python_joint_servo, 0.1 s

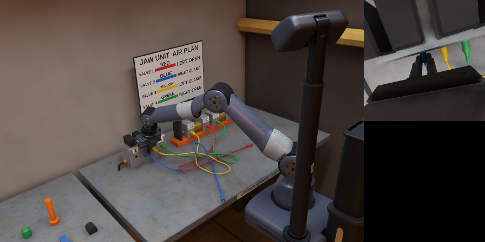R joints -26 58 48 -9 58 29, 676 263 68, 31 0 -95, 0 -100 0, 14. Torso joints 480. Base. Camera -504 933 868, 72 -54 -43, -63 -78 -7
arm.servo_j([-0.448, 1.017, 0.837, -0.162, 1.011, 0.514])
arm.gripper.move(0.014)
torso.move(0.480)
base.move(0.000, 0.000, 0.000)

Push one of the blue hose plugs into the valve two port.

arm.servo_j([-0.453, 0.995, 0.885, -0.174, 0.963, 0.527])
arm.gripper.move(0.000)
